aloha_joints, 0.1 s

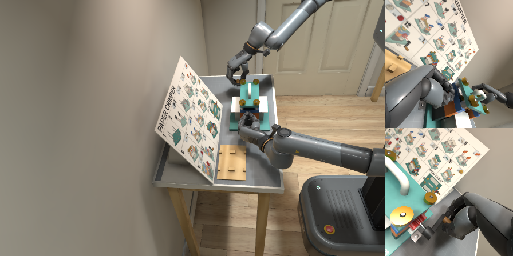R joints 25 68 -52 112 35 -45 51, 560 -246 892, -2 4 -100, 98 19 -1, 11, tips 17 34 123, 25 63 123, 6 60 124, -14 43 56. L joints 3 17 -23 92 99 -33 13, 525 -20 887, -6 -100 0, -98 5 18, 0, tips 15 -41 123, 24 -52 125, 6 -51 124, -13 -41 61. Torso joints 728. Base. Camera 566 772 1609, 17 -70 -69, -99 -10 -14
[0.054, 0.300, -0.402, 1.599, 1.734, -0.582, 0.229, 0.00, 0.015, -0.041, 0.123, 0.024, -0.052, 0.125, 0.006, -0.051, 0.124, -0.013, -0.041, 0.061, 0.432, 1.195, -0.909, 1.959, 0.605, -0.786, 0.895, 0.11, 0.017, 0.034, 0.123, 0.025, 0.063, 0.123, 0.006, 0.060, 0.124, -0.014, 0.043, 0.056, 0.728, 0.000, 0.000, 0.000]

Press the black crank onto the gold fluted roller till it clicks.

[0.053, 0.300, -0.402, 1.600, 1.734, -0.582, 0.229, 0.00, 0.015, -0.044, 0.122, 0.024, -0.050, 0.124, 0.006, -0.049, 0.124, -0.013, -0.041, 0.061, 0.433, 1.193, -0.909, 1.959, 0.604, -0.787, 0.897, 0.00, 0.019, 0.055, 0.114, 0.025, 0.055, 0.121, 0.006, 0.048, 0.119, -0.013, 0.043, 0.056, 0.728, 0.000, 0.000, 0.000]
